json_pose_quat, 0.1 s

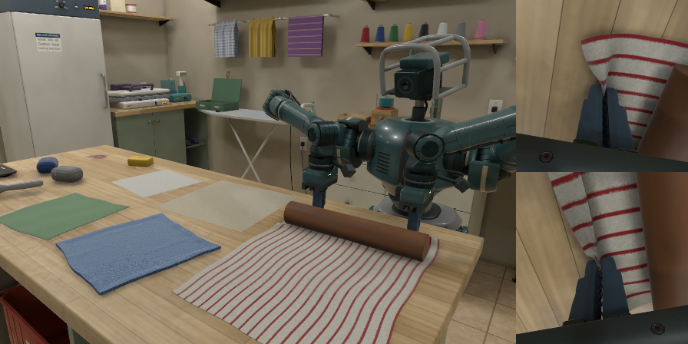R 465 -119 17, 1 -1 -100, 100 0 1, 4. L 456 118 16, 0 0 -100, 100 0 0, 3. Base. Camera 1305 295 398, -78 -56 -28, -59 81 0
{"right": {"position": [0.465, -0.119, 0.017], "rotation": [0.006, 0.708, 0.706, 0.000], "gripper": 0.004}, "left": {"position": [0.456, 0.118, 0.016], "rotation": [0.000, 0.709, 0.706, 0.003], "gripper": 0.003}, "base": [0.000, 0.000, 0.000]}

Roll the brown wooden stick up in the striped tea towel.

{"right": {"position": [0.433, -0.119, 0.022], "rotation": [0.006, 0.708, 0.706, -0.002], "gripper": 0.006}, "left": {"position": [0.425, 0.117, 0.023], "rotation": [-0.001, 0.709, 0.705, 0.003], "gripper": 0.006}}
